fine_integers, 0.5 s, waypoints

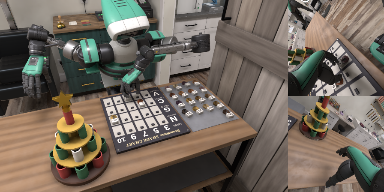R 367 -436 1024, 1 -1 -100, 92 -38 1, 96, tips 15 -12 123, 21 106 124, 4 106 125, -13 107 122, -28 104 102. L 395 -46 916, 18 10 -98, 6 99 11, 37, tips 15 -21 124, 24 -72 125, 7 -73 125, -10 -40 62, -21 -40 57. Base. Camera 1183 -271 1503, -75 28 -60, 35 94 0
36721,-43582,102393,26037,17401,56,9600,1496,-1203,12307,2111,10564,12424,395,10632,12533,-1254,10667,12163,-2815,10435,10223,39524,-4569,91592,1049,29605,1609,3656,1484,-2104,12426,2357,-7238,12503,660,-7282,12545,-967,-4043,6203,-2133,-3963,5736,0,0,0

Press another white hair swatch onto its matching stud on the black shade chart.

36819,-43523,102410,26066,17412,30,9600,1492,-1200,12307,2112,10562,12425,393,10631,12533,-1256,10666,12164,-2816,10434,10224,39593,-4381,89192,1056,29587,1697,3665,1450,-2108,12425,2355,-7256,12501,656,-7309,12538,-968,-4042,6576,-2139,-3979,5898,43,-37,-2
